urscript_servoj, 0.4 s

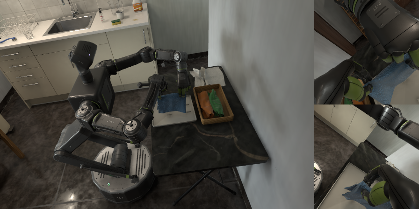R joints 95 33 -78 102 109 -68 -20, 417 -3 171, 1 0 -100, 0 100 0, 9, tips 15 37 123, 23 61 125, 6 61 125, -10 43 56, -22 42 51. L joints 96 17 -80 63 115 -76 -44, 548 3 169, 0 1 -100, -1 100 1, 6, tips 17 -38 123, 24 -59 125, 6 -59 124, -10 -42 56, -22 -42 51. Torso joints 256. Base. Camera 528 -1032 1029, -10 74 -66, 99 0 -15
servoj([1.6574, 0.5676, -1.3621, 1.7849, 1.9050, -1.1861, -0.3475]) # right
rq_move(230) # right
set_thumb([0.015, 0.037, 0.123]) # right
set_index([0.023, 0.061, 0.125]) # right
set_middle([0.006, 0.061, 0.125]) # right
set_ring([-0.010, 0.043, 0.056]) # right
set_little([-0.022, 0.042, 0.051]) # right
servoj([1.6694, 0.2994, -1.3981, 1.0917, 2.0001, -1.3289, -0.7674]) # left
rq_move(238) # left
set_thumb([0.017, -0.038, 0.123]) # left
set_index([0.024, -0.059, 0.125]) # left
set_middle([0.006, -0.059, 0.124]) # left
set_ring([-0.010, -0.042, 0.056]) # left
set_little([-0.022, -0.042, 0.051]) # left
set_torso([0.256])
set_base([0.000, 0.000, 0.0000])

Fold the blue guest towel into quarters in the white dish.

servoj([1.6543, 0.5745, -1.3618, 1.7904, 1.9047, -1.1840, -0.3488]) # right
rq_move(255) # right
set_thumb([0.016, 0.047, 0.119]) # right
set_index([0.022, 0.055, 0.123]) # right
set_middle([0.005, 0.054, 0.122]) # right
set_ring([-0.011, 0.043, 0.056]) # right
set_little([-0.021, 0.042, 0.051]) # right
servoj([1.6705, 0.2919, -1.4001, 1.0846, 1.9978, -1.3283, -0.7659]) # left
rq_move(255) # left
set_thumb([0.016, -0.049, 0.119]) # left
set_index([0.023, -0.052, 0.123]) # left
set_middle([0.006, -0.054, 0.122]) # left
set_ring([-0.010, -0.043, 0.056]) # left
set_base([0.000, 0.053, 0.0003])
